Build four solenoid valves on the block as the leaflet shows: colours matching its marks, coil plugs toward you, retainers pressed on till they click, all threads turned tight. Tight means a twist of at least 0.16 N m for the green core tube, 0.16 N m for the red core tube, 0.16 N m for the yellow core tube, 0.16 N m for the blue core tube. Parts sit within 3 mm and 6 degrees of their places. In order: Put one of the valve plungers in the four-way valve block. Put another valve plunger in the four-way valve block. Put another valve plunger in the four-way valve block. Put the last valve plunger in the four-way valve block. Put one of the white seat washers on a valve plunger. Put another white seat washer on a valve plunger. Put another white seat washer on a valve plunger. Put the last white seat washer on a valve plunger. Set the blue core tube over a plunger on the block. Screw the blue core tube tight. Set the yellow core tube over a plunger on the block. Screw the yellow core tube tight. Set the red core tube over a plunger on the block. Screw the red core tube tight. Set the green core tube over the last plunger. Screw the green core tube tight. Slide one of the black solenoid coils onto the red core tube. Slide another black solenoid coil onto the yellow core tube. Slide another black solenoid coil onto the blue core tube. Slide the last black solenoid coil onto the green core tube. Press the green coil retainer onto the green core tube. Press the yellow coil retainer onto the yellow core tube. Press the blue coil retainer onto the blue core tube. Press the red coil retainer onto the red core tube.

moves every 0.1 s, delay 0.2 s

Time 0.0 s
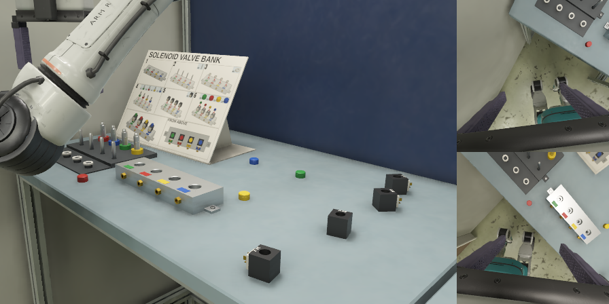C516 R420531463500600500599500487128e478478418 L345531474500600500599500487128e277478445

hold
R500498500 L500498500
R500491500e500491500 L500491500e500491500
R500483500e500482500 L500483500e500482500
R500477499e500478500 L500477499e500478500
R500474500e499478500 L500474500e501478500
R500475500e499478500 L500475500e501478500
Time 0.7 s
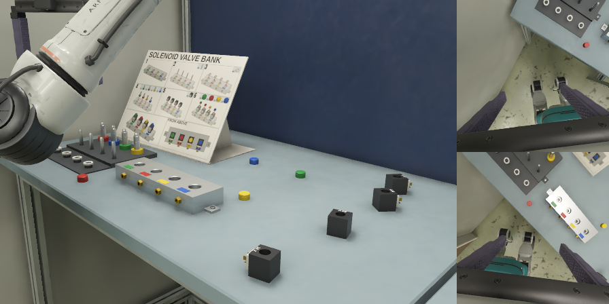C516 R420524463500600500599500487128e478472418 L345524473500600500599500487128e277471445

R500478500e500479500 L500478500e500479500
R500480500e500479500 L500480500e500479500
R500480500e500479500 L500480500e500479500
R500483500e501480500 L500483500e499480500
R500490500e501484500 L500490500e499484501
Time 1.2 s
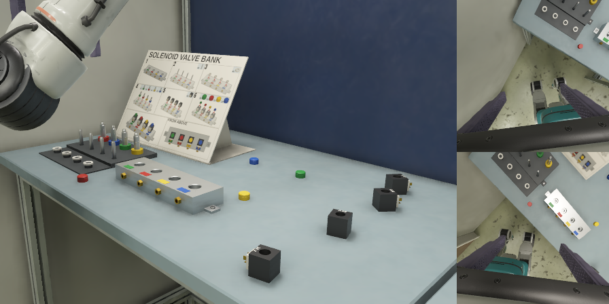C516 R420512463500600500599500487128e478460418 L345511474500600500599500487128e278460445

Re501493500
hold
hold
hold
hold
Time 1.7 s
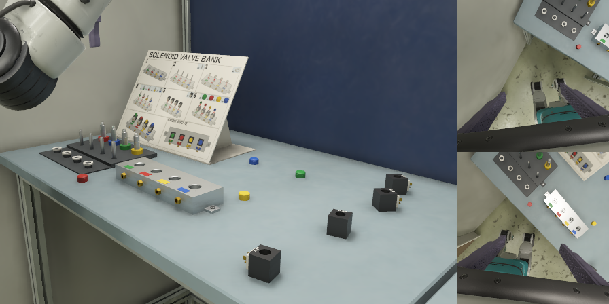C516 R420510463500600500599500487128e478457418 L345509474500600500599500487128e277456445

B500500498
B500500493
B500500486
B500500478
L501500500 B500500471
B500500464
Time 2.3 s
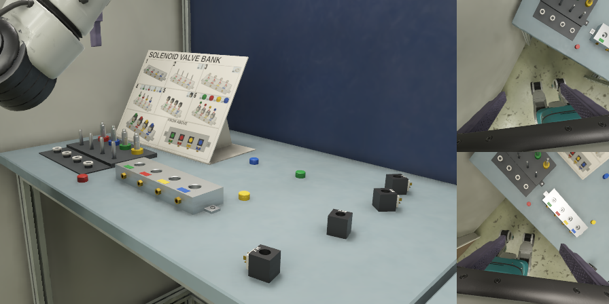C516 R422509462500600500599500484128e480457414 L348509474500600500599500484128e280456449

B500500457
B500500450
B500500444
L501499500 B500500439
R501499499 B500500434
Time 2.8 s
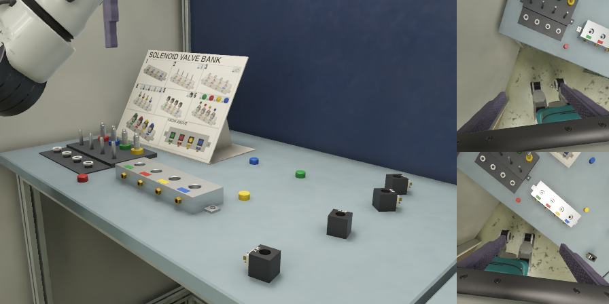C516 R434509453500600500595500469128e483457395 L363509477500600500595500469128e292456463

B500500430
B500500426
R500500500 B500500423
B500500420
B500500419
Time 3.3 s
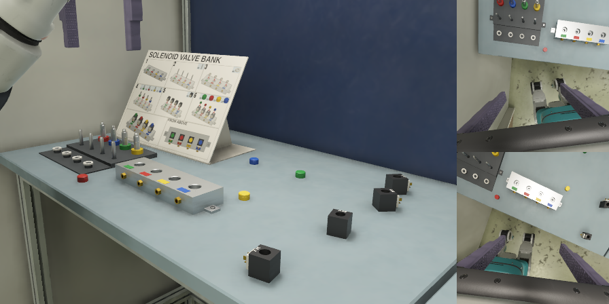C516 R450509433500600500584500445128e482457364 L388509476500600500584500445128e317456481

B500500417
B500500417
B500500417
B500500418
B500500419
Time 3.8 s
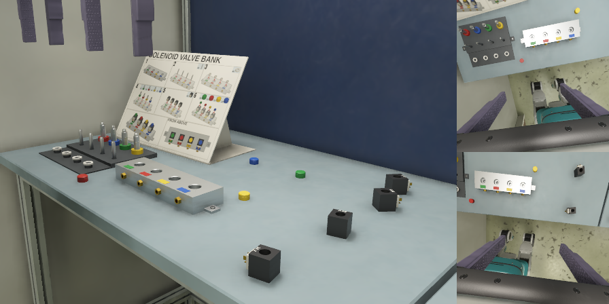C516 R461509407500600500562500422128e470457330 L415509466500600500563500422128e350456493

B500500422
B500500425
B500500429
B500500433
B500500438
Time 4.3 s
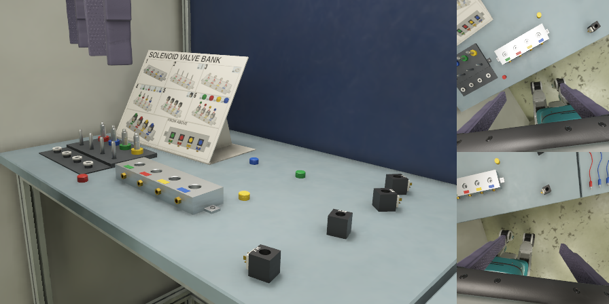C516 R464509379500600500537500407128e451457304 L437509449500600500537500407128e382456495

B500500443
B500500449
B500500455
R500500501 B500500461
B500500468
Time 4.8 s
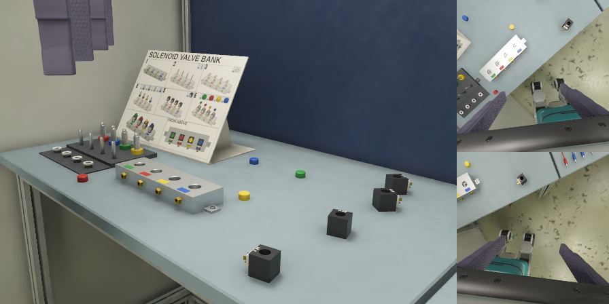C516 R460509359500600500515500401128e432457289 L450509433500600500516500401128e405456490

L500500501 B500500476
B500500484
R500500501 B500500491
B503500497
B515500500
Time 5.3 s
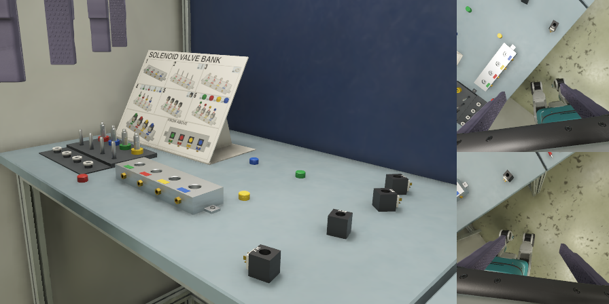C516 R458509350500600500506500400128e424457284 L454509425500600500506500400128e414456487

L500501501 B531500501
B544500500
B551500500
B550500500
B542500500
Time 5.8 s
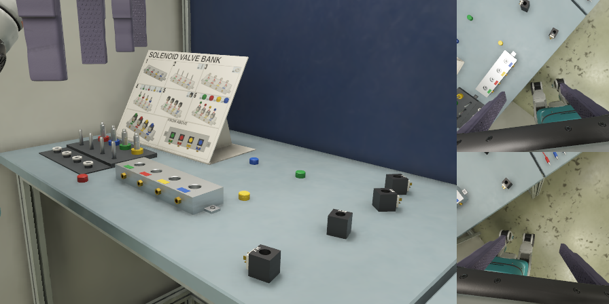C516 R472509351500600500506500400128e442457286 L468509426500600500506500400128e431456488

B528500500
hold
B501500506
B498500515
B499500526
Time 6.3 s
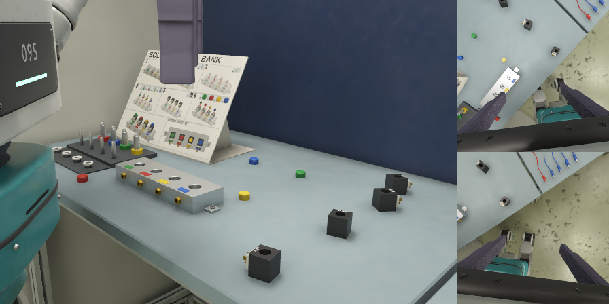C516 R489510352499600500506500400128e455457287 L485509427500600500506500400128e443456489

B500500536
R501500501 B501500546
B500500554
L500500501 B500500562
B500500568
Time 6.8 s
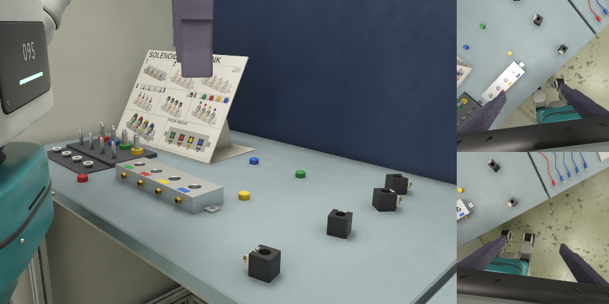C516 R491509364500600500519500402128e469456296 L478509438500600500519500402128e427456494

B501500573
B500500576
B500500578
B500500579
B500500578
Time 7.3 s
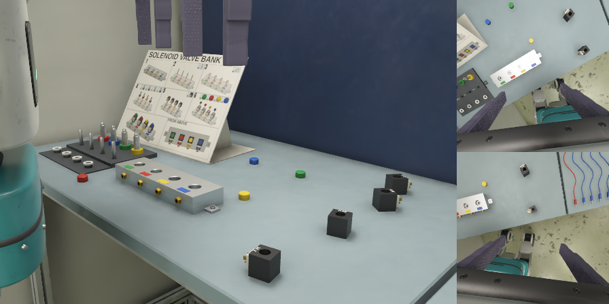C516 R494509389500600500544500410128e491456318 L461509457500600500544500410128e396456497

B500500576
B500500572
B500500566
B500500559
B500500551
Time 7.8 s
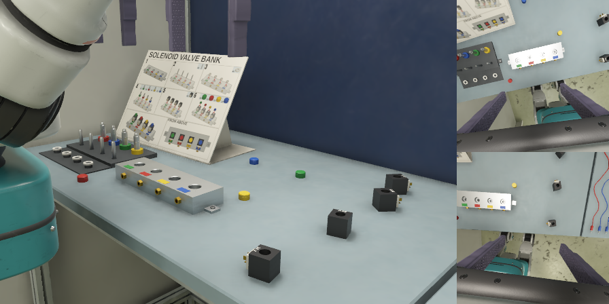C516 R489509416500600500568500427128e506456346 L438509471500600500568500427128e365456492

B500500543
B500500533
B500500523
B500500512
R501500499 L501500499
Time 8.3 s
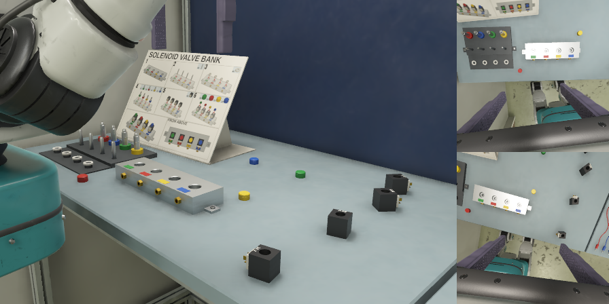C516 R483509430500600500579500439128e511456362 L424509476500600500579500439128e350456485

hold
hold
hold
R499500500
hold
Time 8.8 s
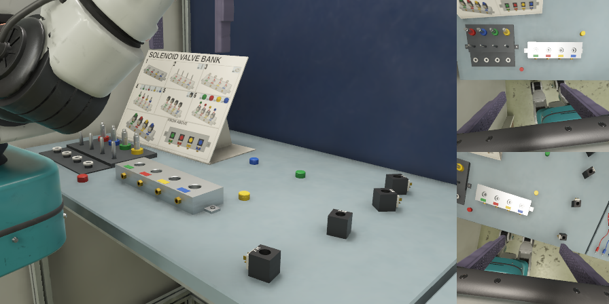C516 R483509431500600500580500440128e511457363 L423509476500600500580500440128e349456485

hold
hold
R510499493 L500508509500501500460
R522498486 L501517518500501500460
R533498479 L502527526500502500460
R541497475e512516472 L502533531500503500500
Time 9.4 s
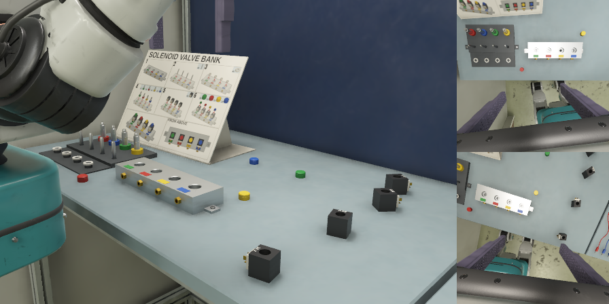C516 R485509428500600500580500440128e514459359 L423511479500600500580500439128e349458487

R544496472e510517471 L501537533500503500460
R543496472e510519473 L501538533501503500460
R544497472e509520476 L501538532501503500460
R544497471e507518479 L501538532501503500471
R544497471e503515479 L501538533500502500500
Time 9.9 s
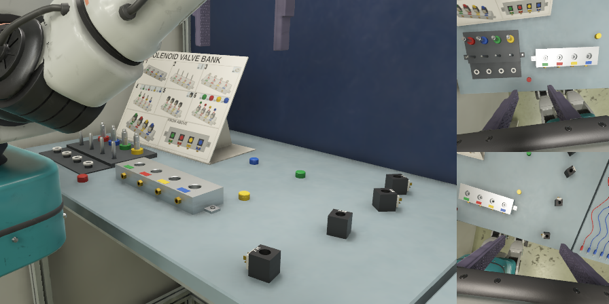C516 R507507415499600501580501440128e520469344 L423530496500600500576500435049e349468495

R544497472e497506479 L501538532500502499500
R545499472e492500479 L501538532501503499500
R542501473e492499482 L502538532501503500500
R532506480e497504487 L502538531501503500500
R520510488 L501537530501503500500
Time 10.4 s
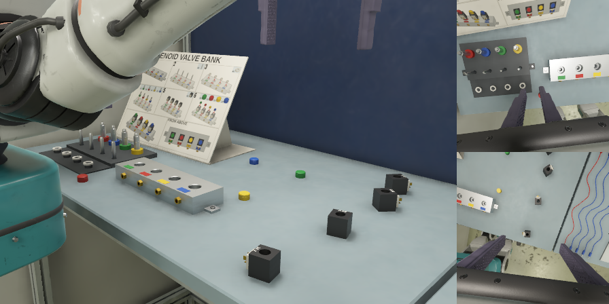C516 R531506400499600501580501440128e519474333 L424551513500600500573500431030e351479502

R509507494 L500531522
L500522513500501499500
R500500500 L501511505
L500503502
L500500500501500500500
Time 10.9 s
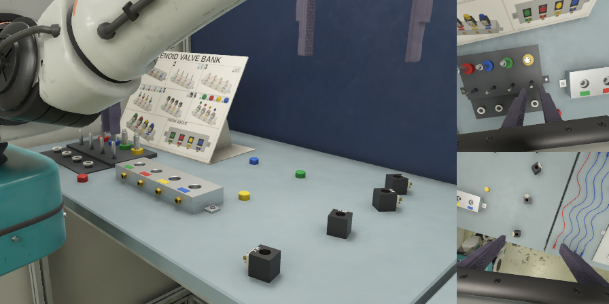C516 R539509395499600500580501440128e519476331 L424567525500600499570499429030e353486505

hold
L500500500
L501503501e503498499
L502508502
L501515501
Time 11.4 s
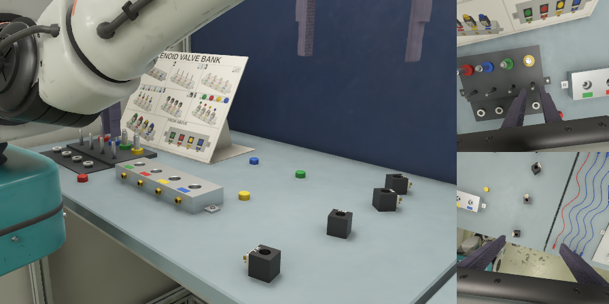C516 R539509395500600500580500440128e519476331 L424568525500600500570500429030e353485505

L500521500
L500520500
L500513500
L500506500
hold
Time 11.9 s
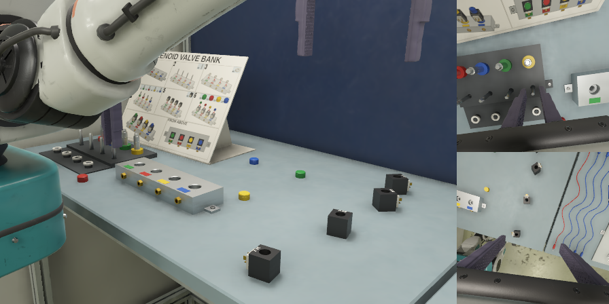C516 R539509395500600500580500440128e519476331 L425576525500600500570500429030e355489506

hold
L500500500500500500470
hold
hold
hold
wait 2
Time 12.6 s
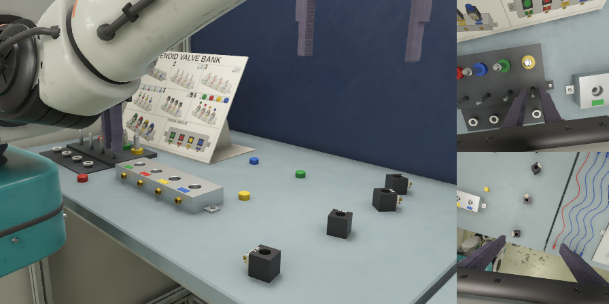C516 R539509395500600500580500440128e519476331 L424577525500600500570500429010e355489506

hold
hold
L500486500
L501472498e499487496
L508472490e504484495
L517480480
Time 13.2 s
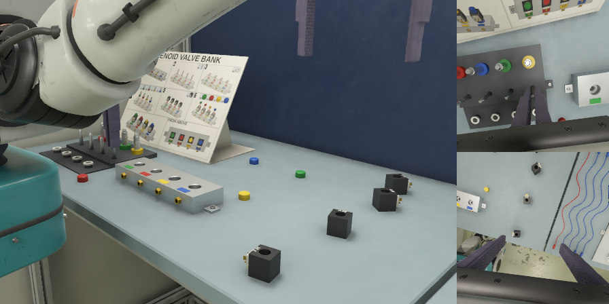C516 R539509395500600500580500440128e519476331 L425571525500600500570500429009e354487505

L526488471
L531493465
L532496462e530491495
L533496462e531490493
L533496462e532493492
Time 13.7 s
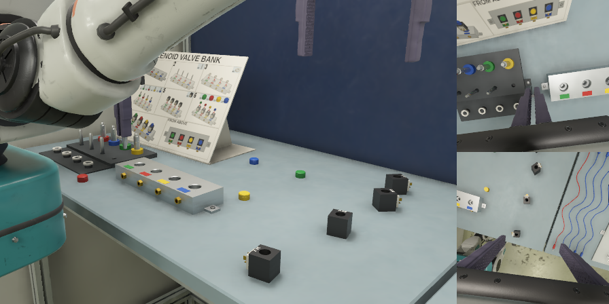C516 R539509395500600500580500440128e519476331 L438565510499600500570501429009e366481503

L533498461e533495490
L533498461e533496489
L533497462e535496487
L533498462e535497485
L533499462e535499483
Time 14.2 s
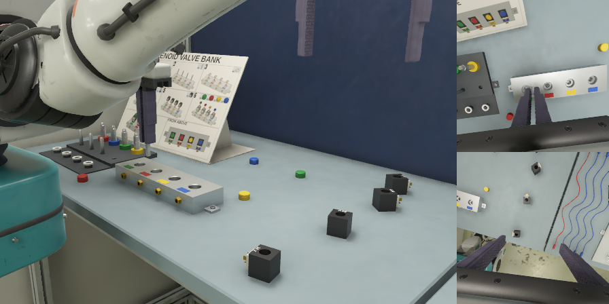C516 R539509395500600500580500440128e519476331 L457563489499600500570501429008e385478497

L533500462e535501481
L533500462e535503479
L533501462e534504477
L531503464e532506476
L523507473e524507482
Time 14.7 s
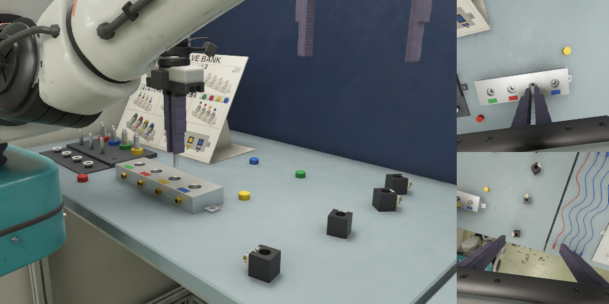C516 R539509395500600500580500440128e519476331 L475563468499600500570501429008e405478486

L514510484e515507489
L506508494
L502503498
L500500500
hold
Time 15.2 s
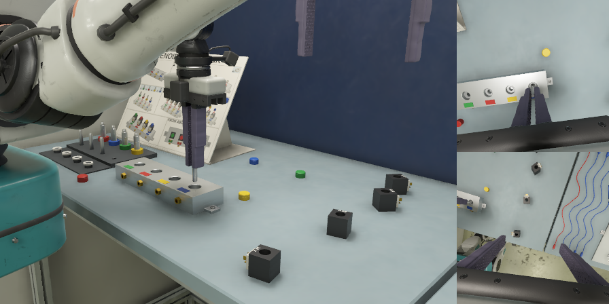C516 R539509395500600500580500440128e519476331 L482567460500600500570500429008e412481480

hold
L500503500
L499507500
L499510500
L500510500
L500510500
